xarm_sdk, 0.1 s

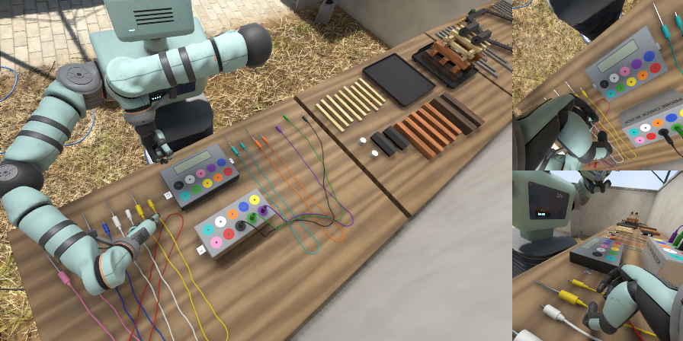R 514 -222 852, -58 -7 -81, -13 99 1, 11, tips 14 23 91, 15 56 92, 5 37 63. L 465 -96 1039, 89 23 -40, 30 36 88, 10, tips 14 -23 91, 15 -56 92, 5 -36 62. Base. Camera 794 -104 1584, -35 32 -88, 46 88 14
right.set_servo_cartesian([514.2, -222.2, 852.2, 179.5, -35.8, -172.3])
right.set_gripper_position(111)
right.move_thumb(14.1, 22.9, 90.5)
right.move_index(14.5, 55.7, 91.6)
right.move_middle(5.2, 36.6, 62.8)
left.set_servo_cartesian([465.4, -96.3, 1038.9, 114.3, 14.7, 111.1])
left.set_gripper_position(103)
left.move_thumb(14.1, -23.5, 90.7)
left.move_index(14.7, -55.7, 91.5)
left.move_middle(5.5, -36.1, 62.1)
base.move(0.0, 0.0, 0.0)

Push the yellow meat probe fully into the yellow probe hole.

right.set_servo_cartesian([514.9, -223.5, 849.5, 179.8, -35.8, -172.5])
right.set_gripper_position(108)
right.move_thumb(13.9, 22.9, 90.5)
right.move_index(14.1, 56.0, 91.9)
right.move_middle(5.2, 36.6, 62.9)
left.set_servo_cartesian([463.5, -97.6, 1038.4, 114.4, 14.6, 111.2])
left.set_gripper_position(107)
left.move_thumb(14.2, -23.5, 90.8)
left.move_index(14.8, -55.1, 91.6)
left.move_middle(5.5, -36.1, 62.2)
base.move(0.1, -0.1, 0.0)
